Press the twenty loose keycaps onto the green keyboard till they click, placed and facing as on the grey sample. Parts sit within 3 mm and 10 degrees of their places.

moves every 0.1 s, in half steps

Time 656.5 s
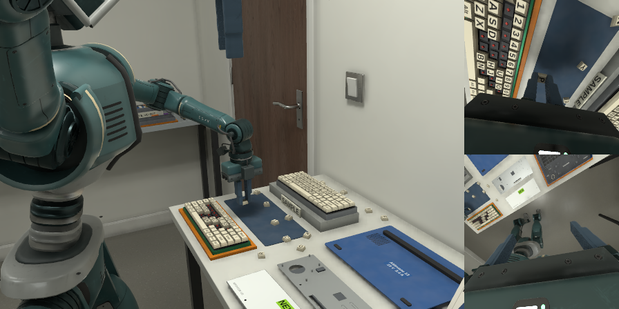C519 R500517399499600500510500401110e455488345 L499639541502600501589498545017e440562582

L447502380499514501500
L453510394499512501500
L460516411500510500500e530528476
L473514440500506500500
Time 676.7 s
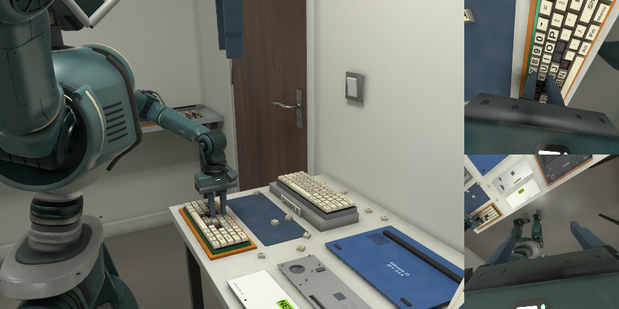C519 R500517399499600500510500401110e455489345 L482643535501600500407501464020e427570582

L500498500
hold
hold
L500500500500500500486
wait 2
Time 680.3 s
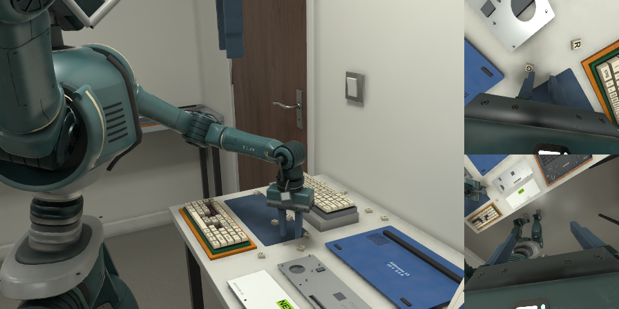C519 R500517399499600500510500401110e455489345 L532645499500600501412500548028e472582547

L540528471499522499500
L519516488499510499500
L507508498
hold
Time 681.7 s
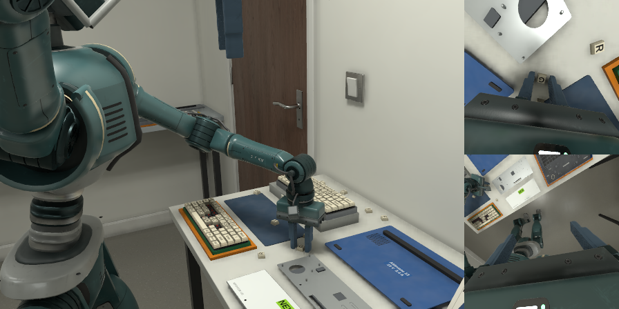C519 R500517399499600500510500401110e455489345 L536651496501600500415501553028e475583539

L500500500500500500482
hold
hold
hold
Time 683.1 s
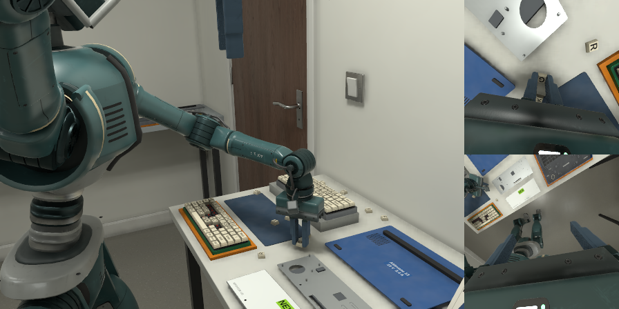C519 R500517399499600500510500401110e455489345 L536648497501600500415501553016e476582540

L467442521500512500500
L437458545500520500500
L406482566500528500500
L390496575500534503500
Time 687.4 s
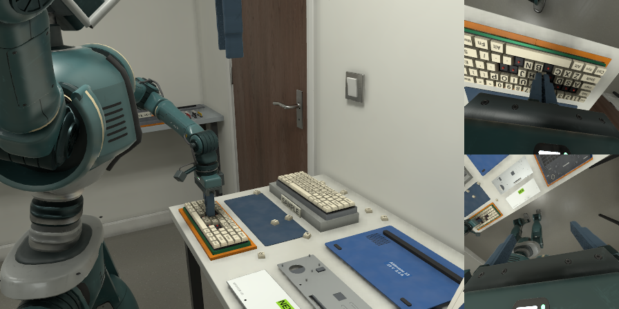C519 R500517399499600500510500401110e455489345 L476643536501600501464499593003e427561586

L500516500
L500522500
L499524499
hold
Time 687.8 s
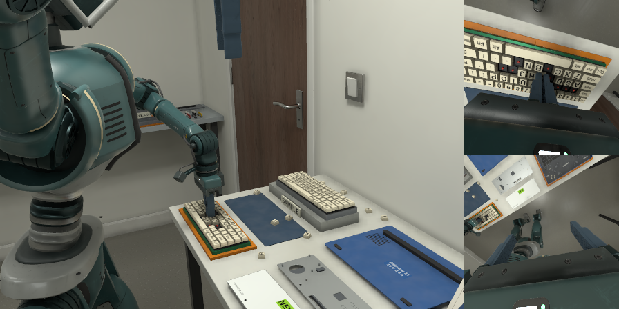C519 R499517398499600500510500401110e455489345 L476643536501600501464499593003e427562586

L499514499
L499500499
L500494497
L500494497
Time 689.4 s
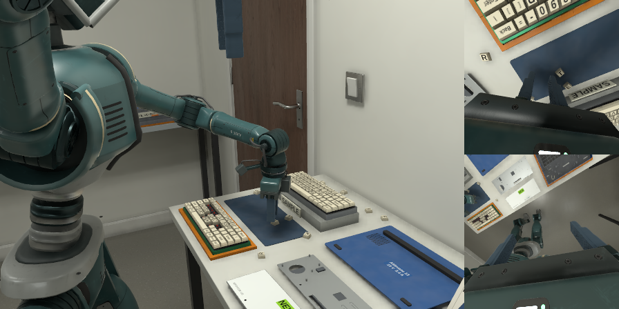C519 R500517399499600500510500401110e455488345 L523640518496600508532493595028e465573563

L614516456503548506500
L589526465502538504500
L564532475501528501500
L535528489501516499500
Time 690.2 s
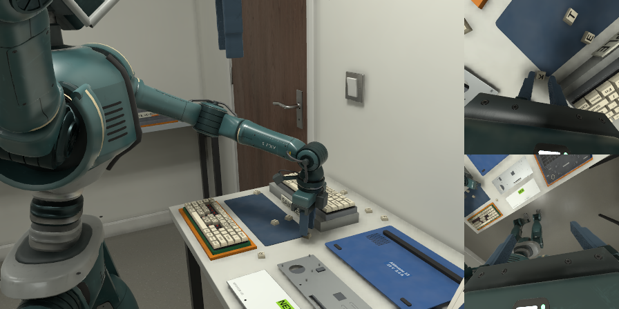C519 R500517399499600500510500401110e455488345 L542647512495599511556493582028e481573540

L500500500
hold
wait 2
L500512500
L500522500499498499500
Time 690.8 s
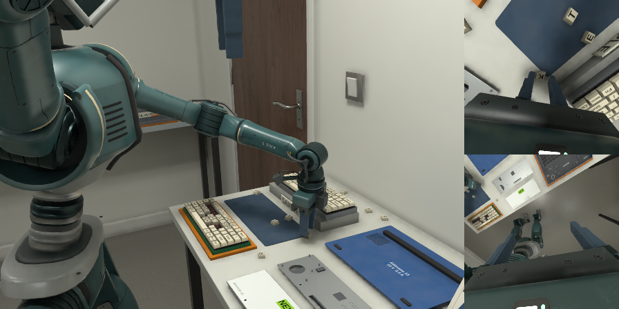C519 R500517399499600500510500401110e455488345 L542648512495599511556493582028e481574540

L500520500
L501512501
L500506500
hold
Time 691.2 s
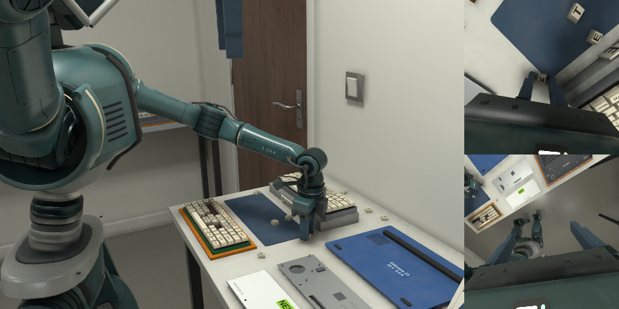C519 R500517399499600500510500401110e455488345 L542651511496599511555493583028e481575539

hold
hold
L500500500500500500482
hold
hold
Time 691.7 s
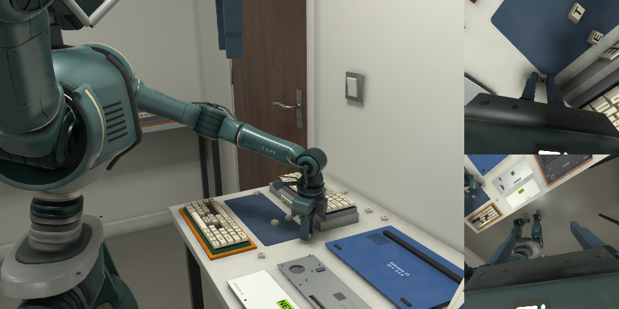C519 R500517399499600500510500401110e455488345 L542651511496599511555493583017e481575539

hold
hold
L499502501500500500492
hold
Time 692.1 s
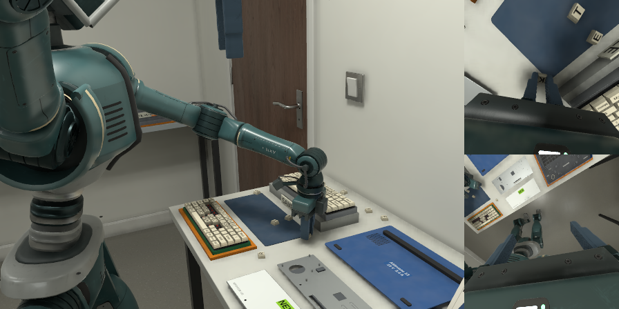C519 R500517399499600500510500401110e455488345 L542651511496599511556493583017e481575539

hold
L499486501
L497470503501498501500
L486450503501492499500
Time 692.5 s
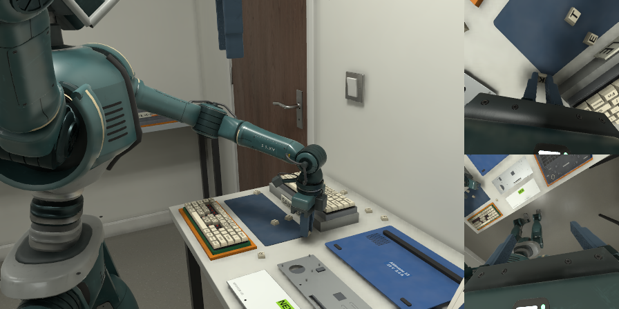C519 R500517399499600500510500401110e455488345 L541647512496599511555493583016e480574541

L461444507500482497500
L421460517497464494500
L386484523494450495500
L371498525494442495500
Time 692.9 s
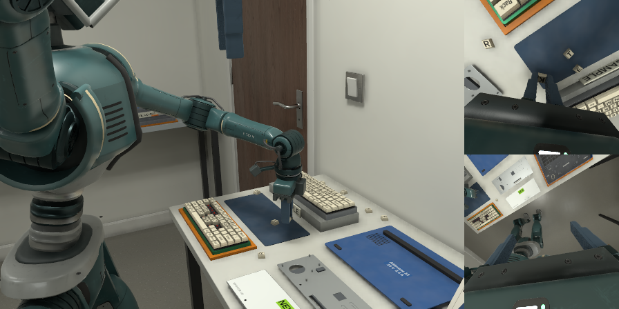C519 R500517399499600500510500401110e455488345 L525639515498600508533493594016e470573558

L367502527494438495500
L365504528494438495500
L368504528494440497500
L385510522493446499500
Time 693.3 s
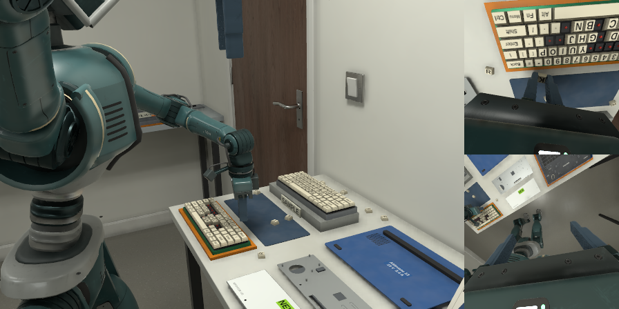C519 R500517399499600500510500401110e455488345 L496639520500600503487497599016e448573574

L407518518496456499500
L438516511497470500500
L468510506497484500500
hold
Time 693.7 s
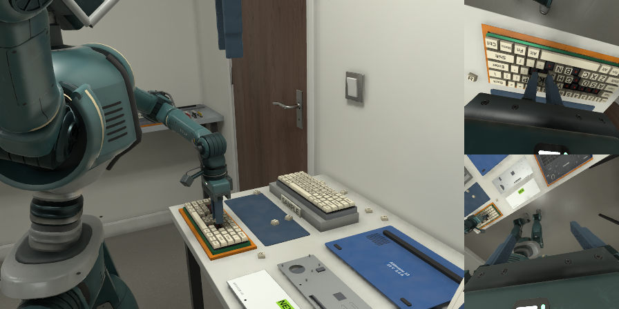C519 R500517399499600500510500401110e455488345 L482642523501600500464500593016e437571580

L497502500
hold
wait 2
L500506500
L500512500
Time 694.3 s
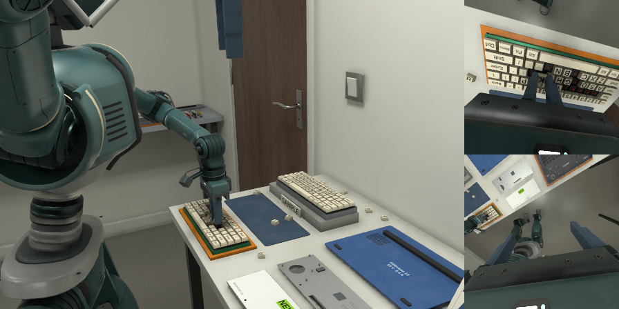C519 R500517399499600500510500401110e455488345 L481642523501600500464500593016e436571580

hold
hold
hold
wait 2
L500500500500500500510
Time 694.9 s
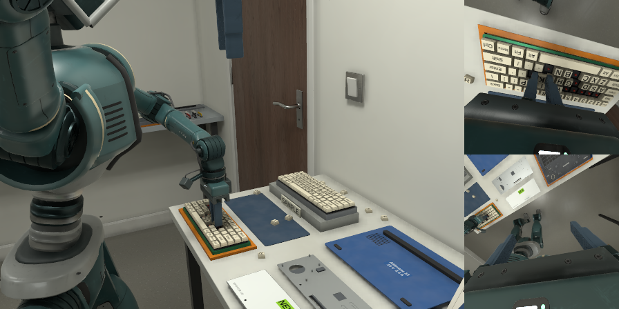C519 R500517399499600500510500401110e455488345 L481643523501600500464500593016e436571580

L500500500500500500504
L500498500
L500494500
hold
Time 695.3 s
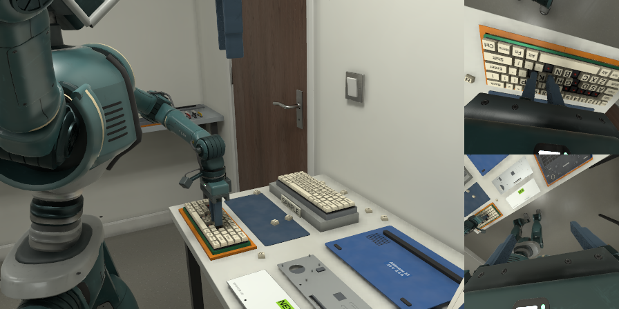C519 R500517399499600500510500401110e455488345 L481643523501600500464500593020e436571580

hold
hold
L500498500500500500486
hold
hold
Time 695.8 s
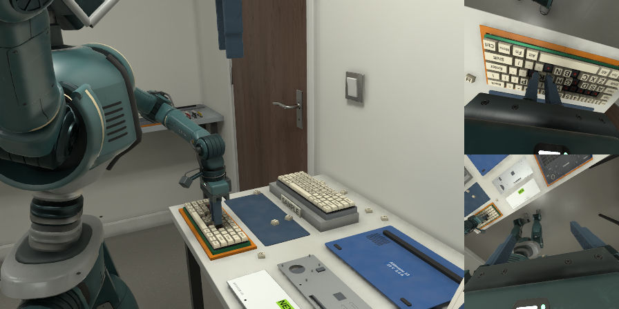C519 R500517399499600500510500401110e455488345 L481642523501600500464500593009e436571580

hold
hold
hold
L500504500
L500506500
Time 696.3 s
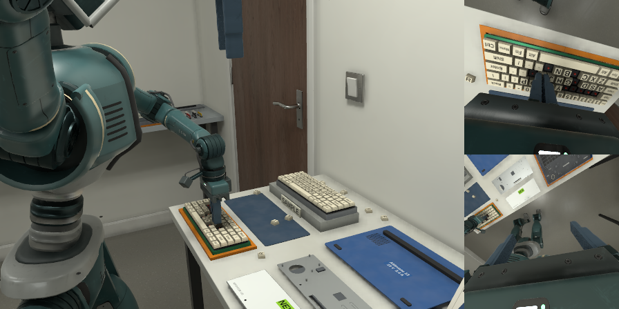C519 R500517399499600500510500401110e455488345 L481643523501600500464500593003e436571580

L500510500
L500512500
L500516500
L500522500
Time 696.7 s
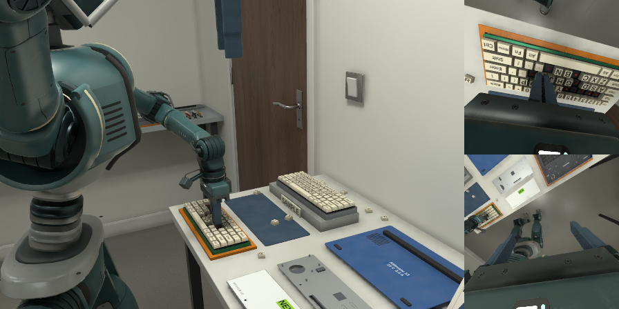C519 R500517398499600500510500401110e455488345 L482643523501600500464500593003e436571580

L499524501
hold
L500514500
L500500500
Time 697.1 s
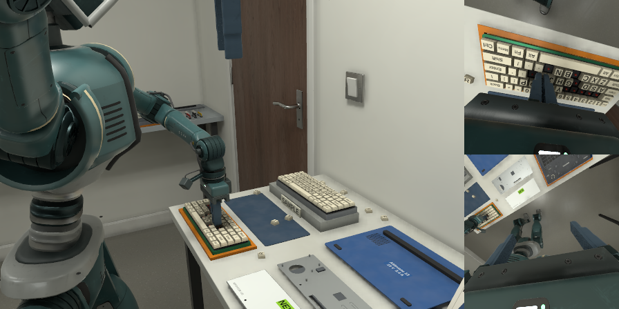C519 R500517398499600500510500401110e455489345 L481643523501600500464500593003e436571580

L500494500
L500492500
hold
hold
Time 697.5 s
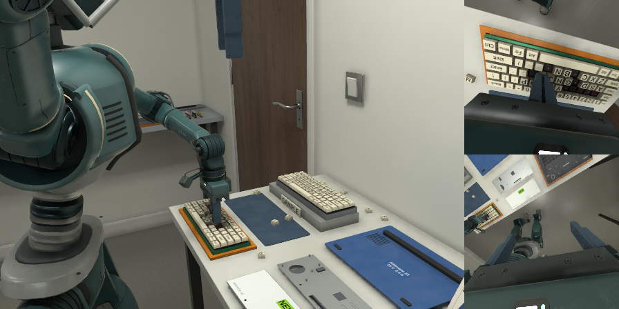C519 R500517399499600500510500401110e455489345 L481642523501600500464500593003e436571580

hold
L501492499500498500525
L508486491500490500500
L530486465500462500500
L555490437500434500500
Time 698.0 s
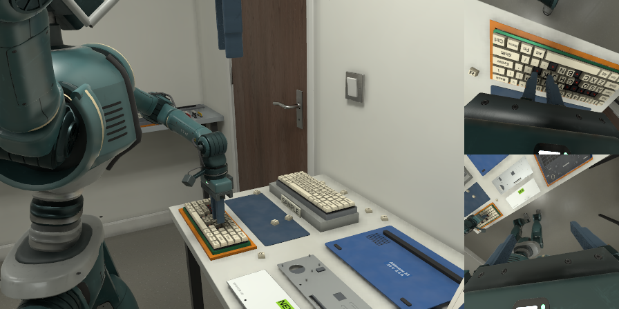C519 R500517399499600500510500401110e455488345 L484640520501600500452500587023e439573578

L573494415500412500500e581560427
L581500403501398501500
L582508405500398500500
L573518415501408499500
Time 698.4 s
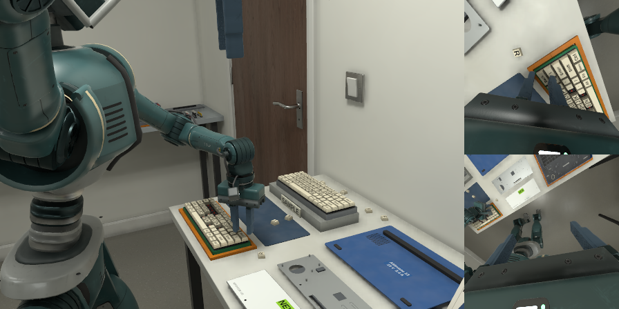C519 R500517399499600500510500401110e455489345 L502640500500600500406500534028e457587559

L553530437501432499500
L532536459499456499500
L516528482499478499500
L507514495
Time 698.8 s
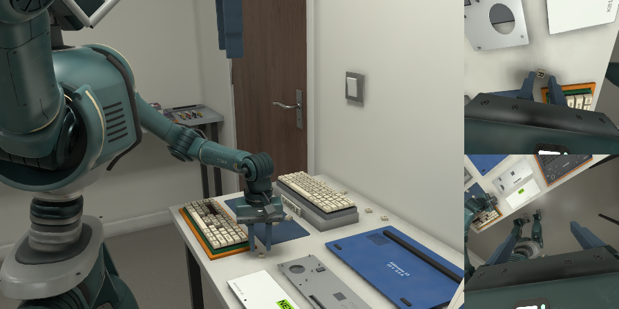C519 R500517399499600500510500401110e455489345 L510646490500600500400500498028e462593547

L500506500
hold
hold
hold
hold
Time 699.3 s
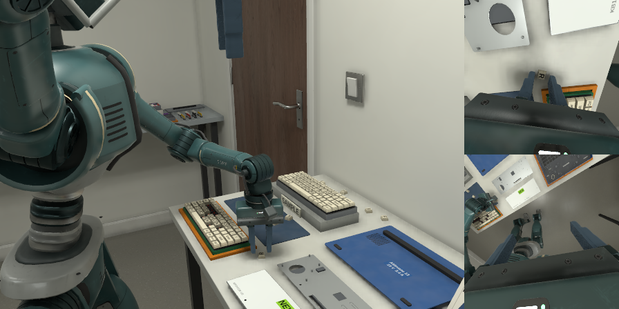C519 R500517399499600500510500401110e455489345 L510647490501600500400501497028e461593547

L500510500
L500520500
L500518500
L500510500
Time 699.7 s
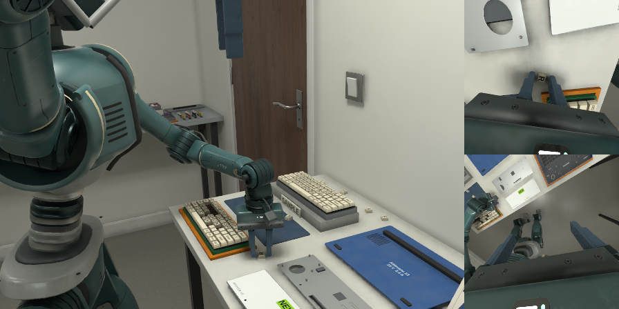C519 R500517399499600500510500401110e455489345 L510651490501600500400501497028e461594546

L500506500
hold
hold
hold
L500498500500500500482
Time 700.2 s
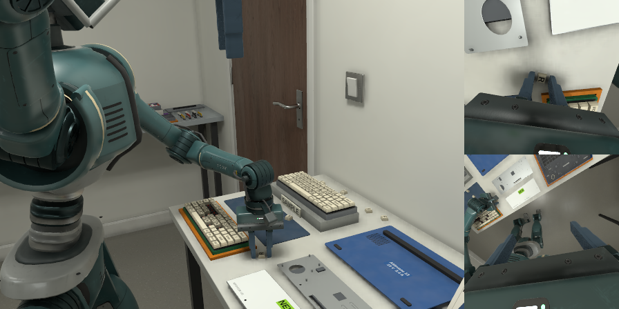C519 R500517399499600500510500401110e455489345 L510651490501600500400501498027e461594546

hold
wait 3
L500502500500500500492
hold
hold
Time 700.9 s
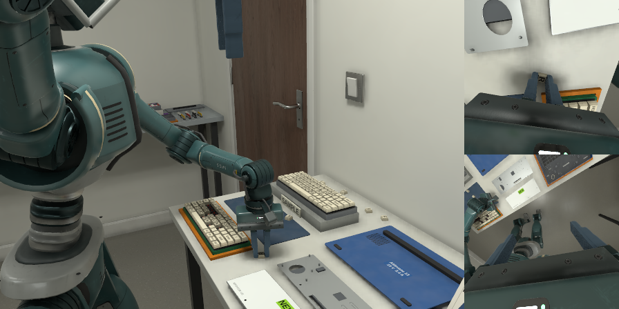C519 R500517399499600500510500401110e455489345 L510651490501600500400501498016e461594546

L500488503500502500500
L496470507500510500500
L487450526500538500500
L475444545500568500500
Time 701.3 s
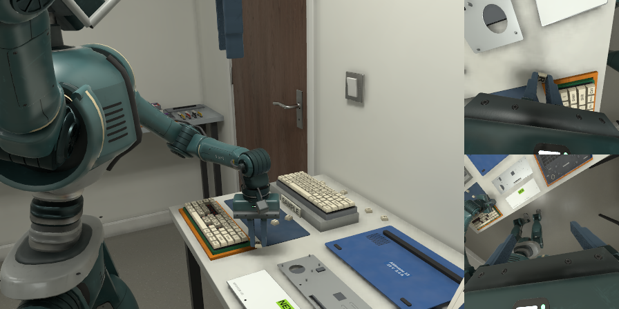C519 R500517398499600500510500401110e455489345 L508643494501600500402501518016e461591550

L464462562500590500500
L458484570501604501500
L458494573501610501500
L458498573500612500500
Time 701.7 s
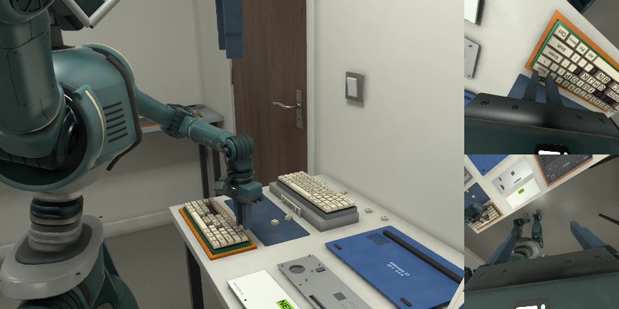C519 R500517399499600500510500401110e455489345 L500639507501600501435500576016e454581566

L458502575499612501500
L458502575501612501500
L458500573500612500500
L458500573500612500500
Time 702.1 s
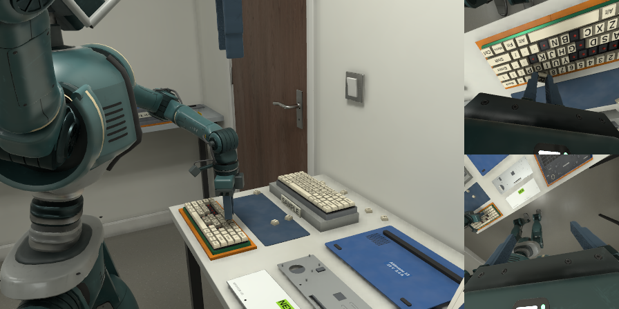C519 R500517399499600500510500401110e455489345 L489639526501600500525499597016e442569579

L458502573500610500500
L459504571499608501500
L463510564500596503500
L471514549500578500500
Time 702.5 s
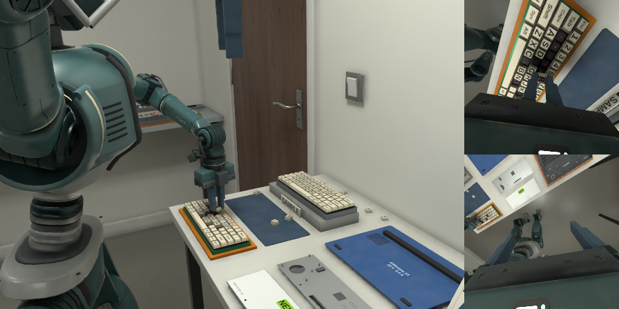C519 R500517399499600500510500401110e455489345 L480640540500600500585500553016e430558586

L481514532500552500500
L491508516500528500500
L496504507
hold
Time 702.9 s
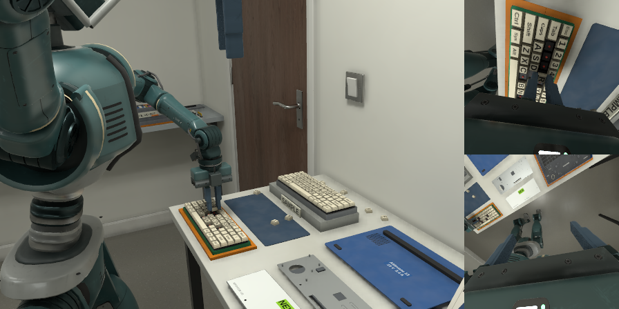C519 R500517399499600500510500401110e455489345 L478642543501600500593499536016e426556587

hold
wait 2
L500506500
L500510500
L500508500
